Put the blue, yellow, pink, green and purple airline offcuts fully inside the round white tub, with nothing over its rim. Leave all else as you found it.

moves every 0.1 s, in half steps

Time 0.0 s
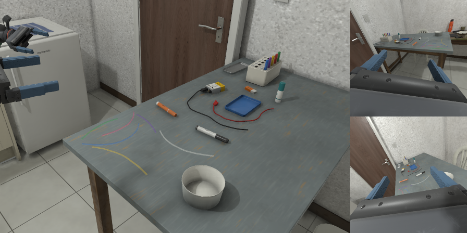C533 R434566397579507561560512421110e362637266 L355609564596507472472537411110e217686536

R497496500500500500485 L497496500
R500508510
R507528527502502503471
R515554544503504508500
R520574557503504510485
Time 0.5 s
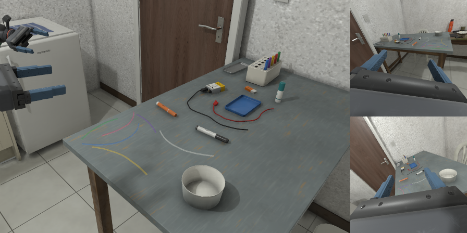C533 R437575404580509560558516420071e364636267 L355609564596507472472536411110e217686536

R523588565501506512500 L497498500
R523594565501508514485
R522600563500510517500
R521602559499512518486
R519602556497516522500
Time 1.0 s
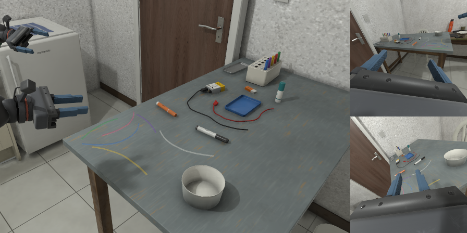C533 R444602421582521552548524415036e374626272 L356609564596507472472536411110e217686536

R517596550496518525500e566384536
R513590545493518525485e569364546
R512574536492518523500e564358552
R507560527492518523500e560346560
R508554521492518523500e552330573
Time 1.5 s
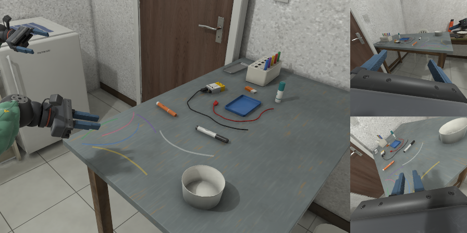C533 R448624431583542537527528408021e389595284 L356609564596507472471536411110e216686536

R507554522491520524500e550326595
R508550521489522526500e545342608
R506552521487524527500
R506550518485528531500
R504544515484532532500
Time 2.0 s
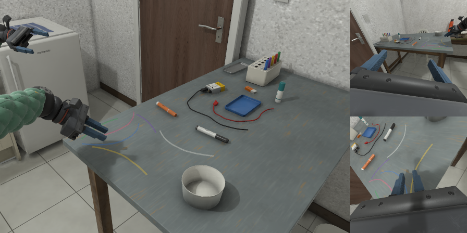C533 R451639437576564512499520402021e399559309 L355609564596507472472536411110e216686536

R501534512482532533500
R502528509483530530500
R500520507483528528500
R498514504485524524500
R497506502489516516500
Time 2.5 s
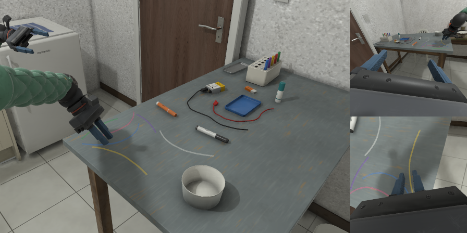C533 R452646439557580485471502404021e403545333 L355609564596507472472536411110e216686536

R496500501494510509500
hold
hold
R499496498
hold
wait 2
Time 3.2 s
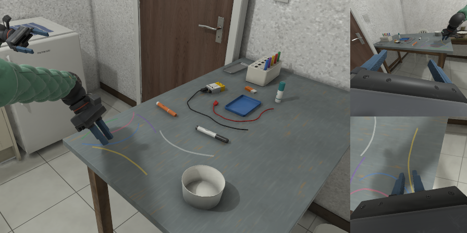C533 R452647439555582482468500405021e404544337 L355609564596507472472536411110e216686536

R496494498
R496492498
hold
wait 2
R497498500
R497500500
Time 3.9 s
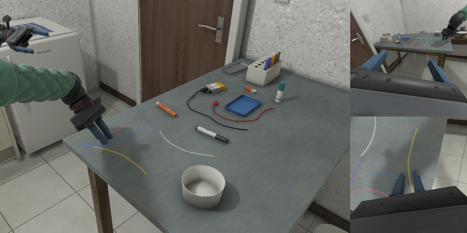C533 R452646439555582482468500405021e403544336 L356609564596507472471536411110e216686536

R497504500
R496506501e508510517
R496506501
R496506501
R494506502
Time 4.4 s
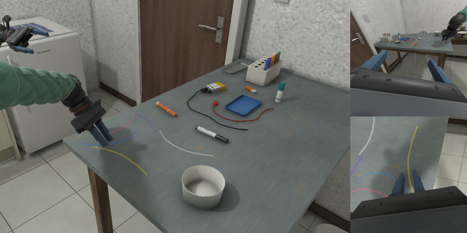C533 R451649439555582482468500405021e404546337 L356609564596507472471536411110e216686536

R494506502
R496506501
R496506501
R497508500
R497508500
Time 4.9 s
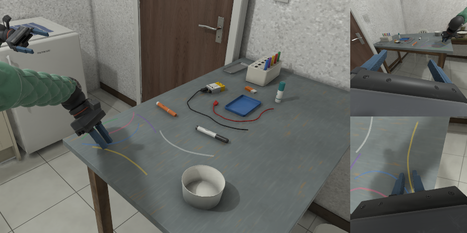C533 R451652440555582482468500405021e405546339 L355609564596507472472536411110e216686536

R497508500
R497506500
R497506500
R497506500
R497508500
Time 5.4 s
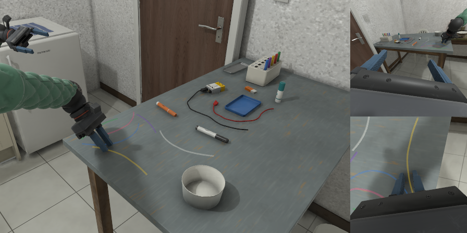C533 R451655440555582482468500405021e405547340 L355609564596507472471536411110e216686536

R499508498
R499506498
R497506500
R497496500
hold
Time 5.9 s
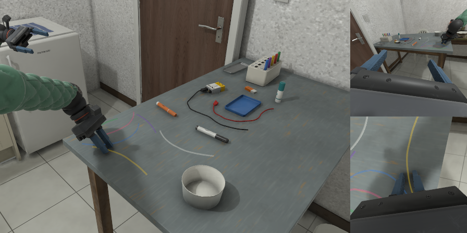C533 R451656440555581482468500405021e405547341 L355609564596507472472537411110e216686536

hold
hold
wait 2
R496496498500500500478
hold
hold
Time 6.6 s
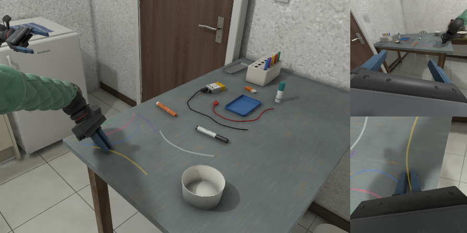C533 R451656440555582482468500405003e405547341 L355609564596507472471536411110e216686536

hold
hold
hold
R503478498
R511456494500502500500
R521432492500510500500
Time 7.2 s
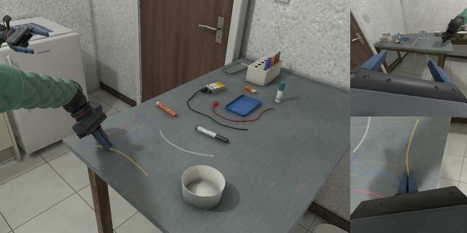C533 R452652439555582481468500405003e405546339 L356609564596507472471536411110e216686536

R529418489500516500500
R542402486501522502500e494480505
R551400482501528502500e494482509
R561404477503532500500
R566408478503532500500
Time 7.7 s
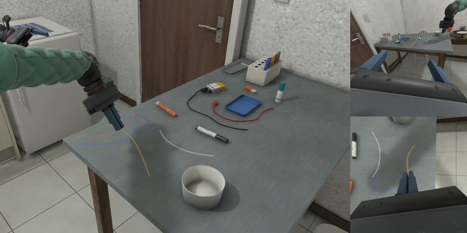C533 R465629435548583472448501415003e402540336 L355609564596507472472536411110e216686536

R574412475501534502500
R578416474501534502500
R580424473501532502500
R586430471501532502500
R590438470502532499500
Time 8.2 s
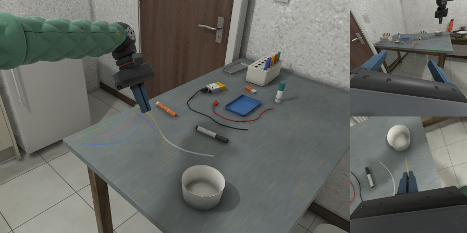C533 R487608428535585460424500435002e401535344 L355609564596507472472536411110e216686536

R593446468502532499500
R598454467503532500500
R598464467501530502500
R590474470500526500500
R578480474502524499500
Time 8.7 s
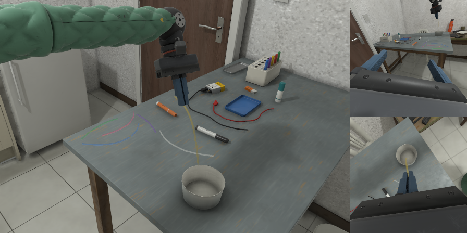C533 R513598420521586454409500458002e404539363 L356609564596507472472536411110e216686536

R554488479502518499500
R530492487499510498500
R510494493
hold
hold
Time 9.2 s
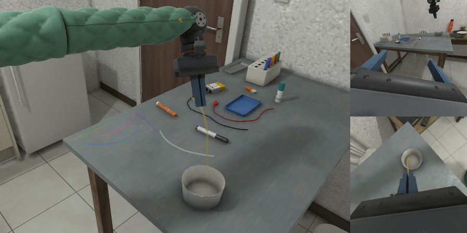C533 R522597417517586452406500467002e406543372 L355609564596507472472536411110e216686536

hold
hold
R489514496503500500500
R479534488507500502500
R473554480511500504500
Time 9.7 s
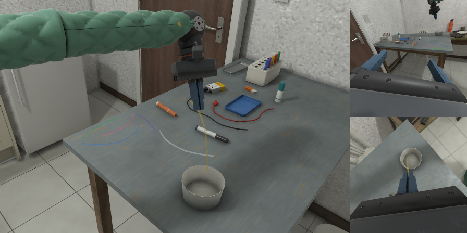C533 R520601417516587454406500467002e406544368 L356609564596507472471536411110e216686536

R470566480514500505500
R473570480514500505500
R477572479512498503500
R484572475511496504500
R493568470511492504500
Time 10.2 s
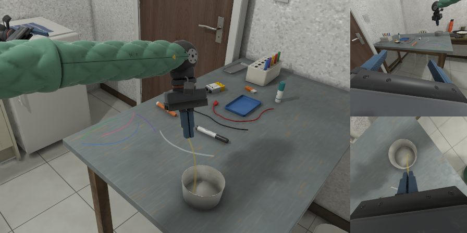C533 R515621411513592464406500465002e408550352 L355609564596507472471536411110e216686536

R505562466510486503500
R511556462507478502500
R517544460504468499500
R521536462504460495500
R522528469504456489500
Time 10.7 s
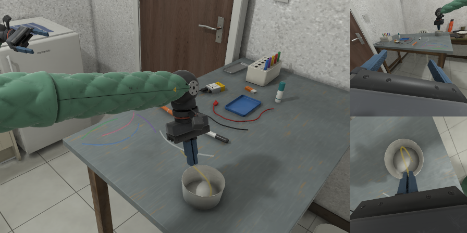C533 R519636401520594473417502444002e408557340 L356609564596507472471536411110e216686536

R521520477506456485500
R519516486508456484500
R516514491510456483500
R514512495511456484500
R510512497510454487500
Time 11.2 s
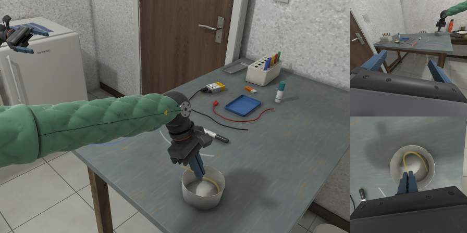C533 R525642398540591492447516417002e406563323 L355609564596507472471536411110e216686536

R507512500510454487500e497524472
R506512501512454489500e498524477
R502510503511454492500e498528481
R501514504511454492500e498530484
R498514504511452492500e501522492
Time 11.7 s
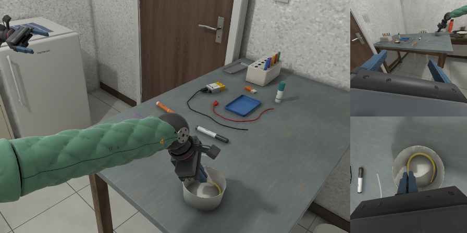C533 R527646399545587520489528405002e403571312 L355609564596507472471536411110e216686536

R496510505510454493500e502516499
R495510504509456496500e505518506
R495510504509460496500e508514514
R495504504508472497500
R493500500503482498500
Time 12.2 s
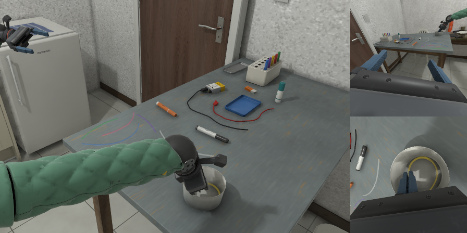C533 R527650400538582542525535410002e402575308 L356609564596507472471536411110e216686536

R494498499502490499500
R494496499
hold
hold
R494496499500500500540
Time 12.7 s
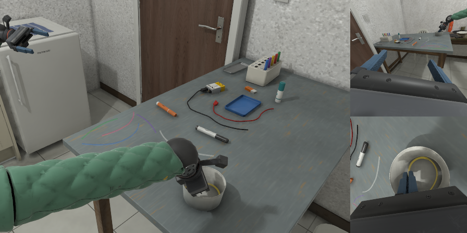C533 R527651400536582545529536411002e402576308 L355609564596507472471536411110e216686536

hold
R496496498
hold
hold
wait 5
R493494500
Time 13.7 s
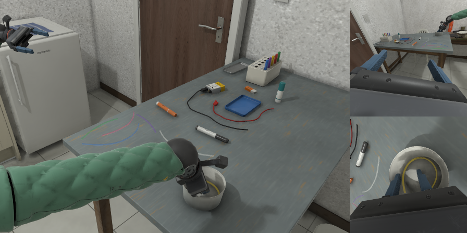C533 R527651400536582545529536411042e402576308 L355609564596507472472536411110e216686536

hold
hold
hold
R496478498
R494460499
R493440500
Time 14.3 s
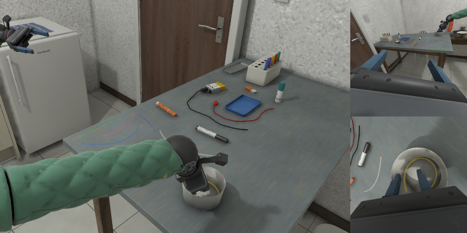C533 R526648400536582545529536411042e402575307 L356609564596507472471536411110e216686536

R488428504500502500500
R472432513496504498500
R451448524493504498500
R425472536492506496500
R409492545490510497496
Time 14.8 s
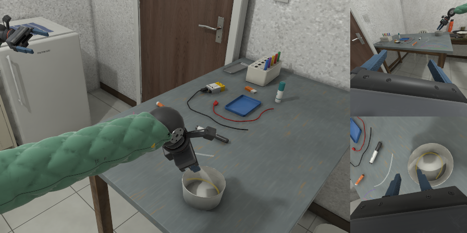C533 R517634405539583540526532409042e398573301 L355609564596507472471536411110e216686536

R397504552489510496500
R392506555488510494492
R389510555488510494500
R389510555489510496496e507478520
R389510555488510497500e511466532
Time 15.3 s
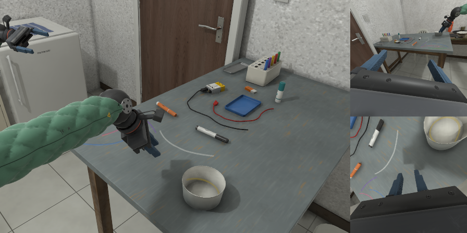C533 R489637420547584527518521404030e396572298 L355609564596507472471536411110e216686536

R393512554488510497495e515456544
R395510556488510494500e518448554
R395514553489512496496e519444563
R397512552489510496500e521438579
R397514552489510496500e522438586
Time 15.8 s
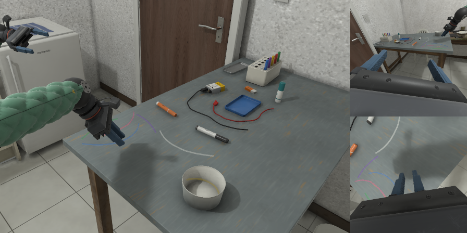C533 R462641434553584513509510401021e399560309 L355609564596507472471536411110e216686536

R406512548489510496500e520442590
R411512544490508497500e518448591
R424510539490506497500e516456588
R435510530493506498500
R456506521496504498500
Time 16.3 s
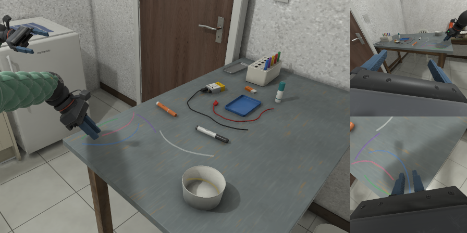C533 R442645445557582503503501400021e403548328 L355609564596507472471536411110e217686536

R474502512497504500500
R486498505
hold
hold
R497496500
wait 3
R499498498
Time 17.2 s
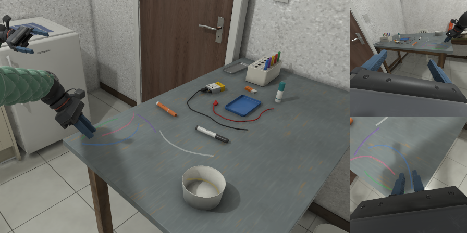C533 R437646447557582500500500400021e403546333 L355609564596507472472536411110e216686536

hold
hold
hold
R504512499
R509528498
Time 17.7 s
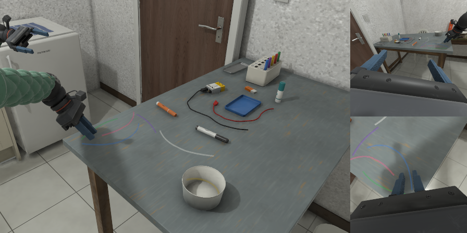C533 R438648447557582500500500400021e403546333 L355609564596507472472537411110e217686536

R512534499
R512532499
R506524498e511516522
R499512498
R496504498
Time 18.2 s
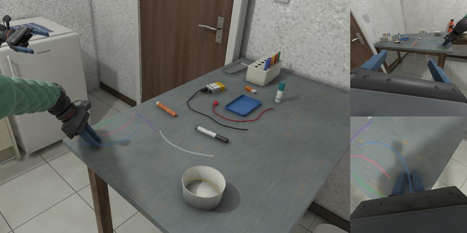C533 R440656447557582500500500400021e405549335 L356609564596507472471536411110e216686536

R497500500502498499478
hold
R500496500499500498500
hold
hold
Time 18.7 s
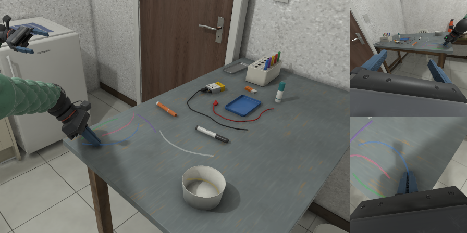C533 R440656447558582500501500400003e405549336 L355609564596507472472536411110e216686536

hold
hold
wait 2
R502480496
R510460493500502500500
R519436488501508502500
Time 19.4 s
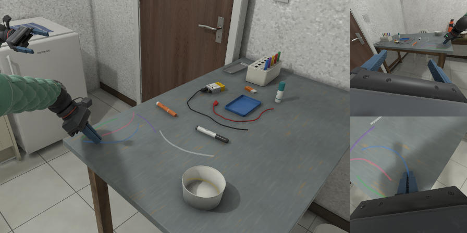C533 R442651446557582500499500400003e404548334 L356609564596507472471536411110e216686536

R528418484501514502500e492484489
R541406477500522500500e491482492
R551400472501530502500
R556402468501534502500
R562406466501536502500
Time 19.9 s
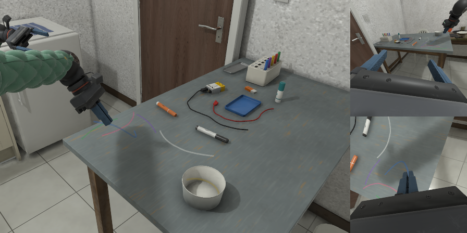C533 R455627439554583487475501403003e401543328 L355609564596507472472536411110e216686536

R567410463501536502500
R570416460500536503500e499480526
R575418460500536500500e501482532
R579424459500538500500e503482538
R582430456501536502500e505484544
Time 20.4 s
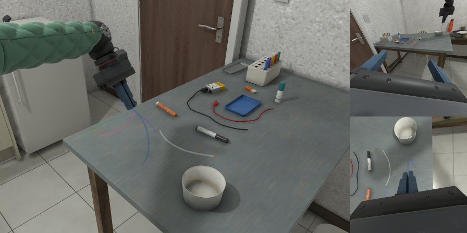C533 R476606429545585471444501417003e399538330 L356609564596507472471536411110e216686536

R584436455501536502500e507486550
R585440454500536500500e510490557
R587446453500536500500
R591452452501536502500
R595458450501534502500
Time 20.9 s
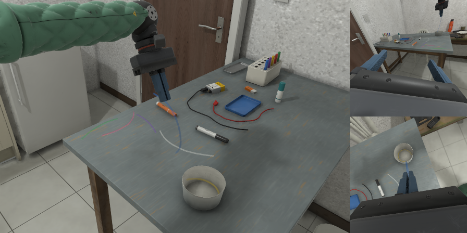C533 R501593416530586459420500440003e400535340 L355609564596507472472536411110e216686536

R596466451500534500500
R593474451500534500500
R585480457500532500500
R573486461500528500500
R547490473499518498500
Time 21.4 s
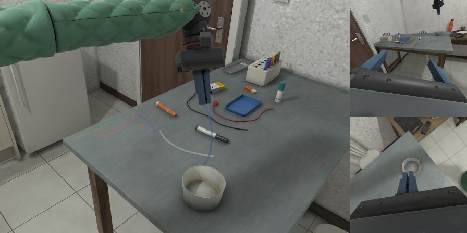C533 R524588405516587454406499466003e405540362 L356609564596507472471536411110e216686536

R527492483500510497500
R508494491
hold
hold
hold
